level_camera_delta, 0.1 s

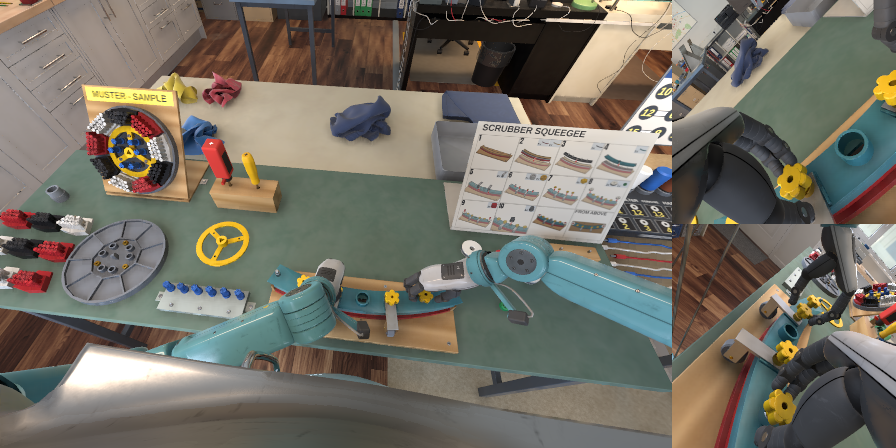R 200 593 222, -2 100 1, -98 -2 19, 36, tips 15 21 124, 24 72 125, 6 73 125. L -6 591 233, 1 100 3, -17 3 -99, 37, tips 15 -21 125, 24 -72 126, 7 -73 126. Base. Camera 682, 0 82 58, 100 0 0

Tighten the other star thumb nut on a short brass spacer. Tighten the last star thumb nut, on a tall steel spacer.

R499499501500446501499t500500500i500500500m500500500 L501501500500447501500t500500500i500499500m500500500 B500500500
